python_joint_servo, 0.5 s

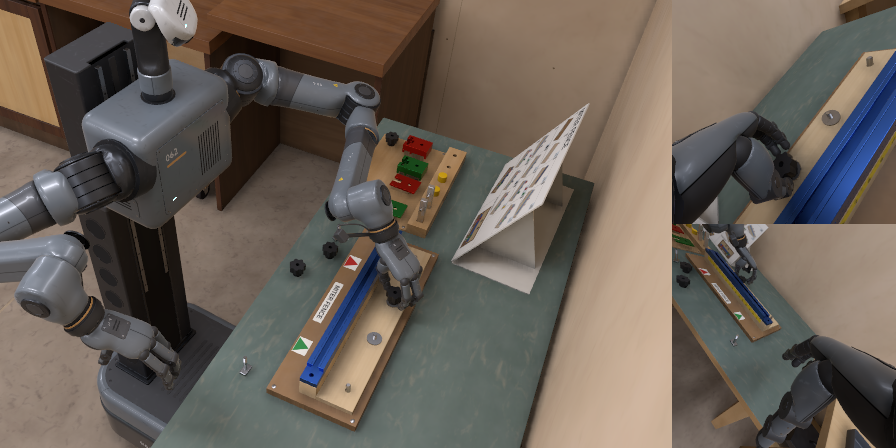R joints -49 63 69 139 103 -77 -9, 337 -423 182, 0 0 -100, 91 42 0, 96, tips 17 -13 122, 29 106 123, 6 107 125, -18 107 121. L joints 57 52 -64 113 40 -69 63, 594 56 43, 1 0 -100, -97 25 -1, 39, tips 8 -22 122, 26 -77 125, 6 -77 124, -13 -40 66. Torso joints 627. Camera 906 -859 1179, -32 64 -70, 86 50 6
right.servo_j([-0.854, 1.097, 1.196, 2.425, 1.796, -1.347, -0.161])
right.gripper.move(0.096)
right.move_thumb(0.017, -0.013, 0.122)
right.move_index(0.029, 0.106, 0.123)
right.move_middle(0.006, 0.107, 0.125)
right.move_ring(-0.018, 0.107, 0.121)
left.servo_j([0.992, 0.904, -1.124, 1.979, 0.699, -1.206, 1.093])
left.gripper.move(0.039)
left.move_thumb(0.008, -0.022, 0.122)
left.move_index(0.026, -0.077, 0.125)
left.move_middle(0.006, -0.077, 0.124)
left.move_ring(-0.013, -0.040, 0.066)
torso.move(0.627)

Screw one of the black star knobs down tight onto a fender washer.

right.servo_j([-0.853, 1.096, 1.198, 2.430, 1.794, -1.348, -0.157])
right.move_index(0.029, 0.106, 0.124)
left.servo_j([0.992, 0.911, -1.120, 1.980, 0.719, -1.202, 1.078])
left.gripper.move(0.044)
left.move_thumb(0.016, -0.017, 0.124)
